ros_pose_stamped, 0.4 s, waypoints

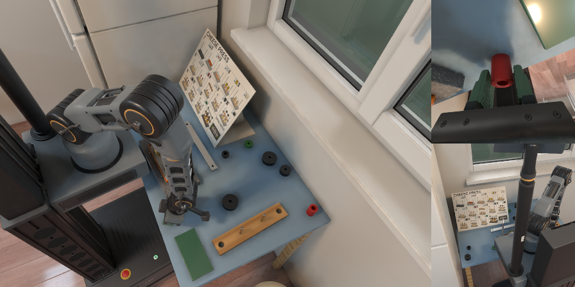R 178 -232 36, -29 18 -94, -52 -85 0, 34. Base. Camera 101 -612 965, 32 49 -81, 86 -51 3
pose: {position: {x: 0.1776, y: -0.2317, z: 0.0359}, orientation: {x: -0.948, y: 0.269, z: 0.166, w: 0.045}}
gripper: {position: 0.0336}
base: {forward: 0.0000, left: 0.0000, turn_left: 0.000}

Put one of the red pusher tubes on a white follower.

pose: {position: {x: 0.1775, y: -0.2318, z: 0.0379}, orientation: {x: -0.946, y: 0.274, z: 0.166, w: 0.051}}
gripper: {position: 0.0000}
base: {forward: 0.0001, left: 0.0000, turn_left: 0.001}
